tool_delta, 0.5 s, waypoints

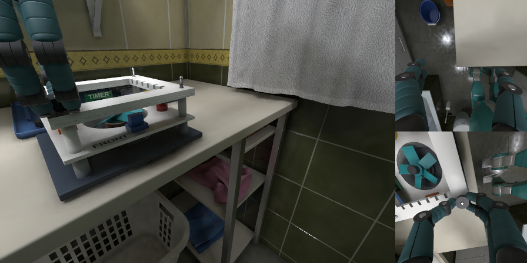R -141 44 178, 1 100 0, 52 0 -85, 15, tips 0 -16 145, 12 16 146, -12 16 147. L -394 -8 -41, 0 100 0, 76 0 65, 126, tips 0 75 145, 12 -74 147, -12 -74 147. Base. Head -40 26. Camera 896, 0 44 90, 100 0 0

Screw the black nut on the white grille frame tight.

R501501500500500637486t500510496i500491497m500490496 L500500501500500500500 B500500500
